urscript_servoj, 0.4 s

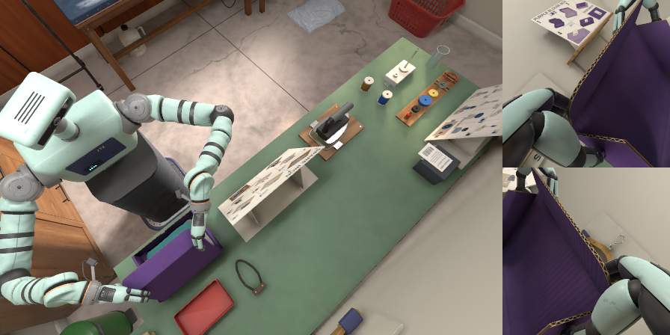R joints 69 55 -31 103 83 -67 33, 618 -116 234, 32 25 -91, 70 59 41, 51, tips 10 6 104, 18 70 105, 3 69 105. L joints 77 64 -45 104 84 -55 36, 616 122 235, 32 -25 -91, -71 58 -41, 25, tips 11 -21 104, 17 -58 105, 4 -60 104. Torso joints 180. Base. Camera 804 226 1078, -31 20 -93, 64 77 -5
servoj([1.2025, 0.9565, -0.5400, 1.7980, 1.4498, -1.1694, 0.5842]) # right
rq_move(95) # right
set_thumb([0.010, 0.006, 0.104]) # right
set_index([0.018, 0.070, 0.105]) # right
set_middle([0.003, 0.069, 0.105]) # right
servoj([1.3381, 1.1157, -0.7864, 1.8193, 1.4624, -0.9600, 0.6339]) # left
rq_move(176) # left
set_thumb([0.011, -0.021, 0.104]) # left
set_index([0.017, -0.058, 0.105]) # left
set_middle([0.004, -0.060, 0.104]) # left
set_torso([0.180])
set_base([0.000, 0.000, 0.0000])

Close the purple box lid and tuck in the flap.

servoj([0.9962, 0.9756, -0.4128, 1.8668, 1.5917, -0.9466, 0.3369]) # right
rq_move(96) # right
set_thumb([0.016, 0.007, 0.105]) # right
set_middle([0.003, 0.070, 0.106]) # right
servoj([1.1326, 1.1709, -0.6797, 1.8922, 1.5920, -0.6881, 0.3668]) # left
rq_move(156) # left
set_thumb([0.013, -0.017, 0.104]) # left
set_index([0.018, -0.059, 0.105]) # left
set_middle([0.004, -0.062, 0.105]) # left
set_base([0.000, 0.000, -0.0002])
